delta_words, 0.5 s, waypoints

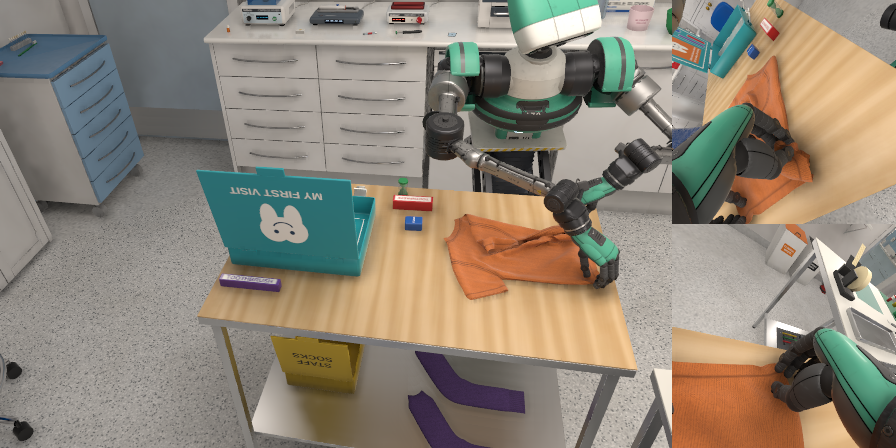R 543 923 945, 1 100 0, 81 -1 -59, 12, tips 15 34 124, 21 60 125, 4 61 125, -12 62 122, -28 64 110. L 552 894 1105, -3 99 -13, 98 0 -20, 0, tips 19 -49 121, 23 -62 127, 5 -53 125, -12 -49 122, -27 -51 110. Base. Camera 1739, -4 62 79, 100 6 0

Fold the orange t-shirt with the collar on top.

R left 1 near 1 open 4t500497500i500502501m500501500r500500500l500501500 L right 1 down 1 away 9 tipaway 0t502470481i496531486m500511494r500499500l500500500 B500500501
